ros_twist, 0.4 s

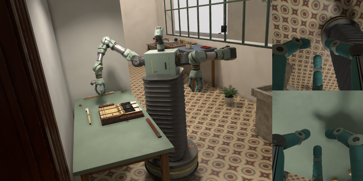R 193 -564 117, 4 0 -100, -80 -59 -3, 32, tips 0 -24 146, 21 12 146, -21 12 147. L 370 331 220, 0 0 -100, 52 -85 0, 32, tips 0 24 147, 20 -12 147, -21 -12 147. Base. Camera 1930 528 771, -87 -37 -31, -35 93 -12

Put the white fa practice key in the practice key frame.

right_twist: {linear: {x: -0.167, y: -0.179, z: -0.005}, angular: {x: 0.01, y: 0.03, z: 0.03}}
right_gripper: {position: 0.032}
right_thumb: {thumb_x: 0.000, thumb_y: 0.000, thumb_z: 0.000}
right_index: {index_x: 0.000, index_y: 0.000, index_z: 0.000}
right_middle: {middle_x: 0.000, middle_y: 0.000, middle_z: 0.000}
left_twist: {linear: {x: 0.000, y: -0.001, z: 0.000}, angular: {x: 0.00, y: 0.00, z: 0.00}}
left_gripper: {position: 0.031}
left_thumb: {thumb_x: 0.000, thumb_y: 0.000, thumb_z: 0.000}
left_index: {index_x: 0.000, index_y: 0.000, index_z: 0.000}
left_middle: {middle_x: 0.000, middle_y: 0.000, middle_z: 0.000}
cmd_vel: {linear: {x: 0.000, y: 0.000}, angular: {z: 0.000}}
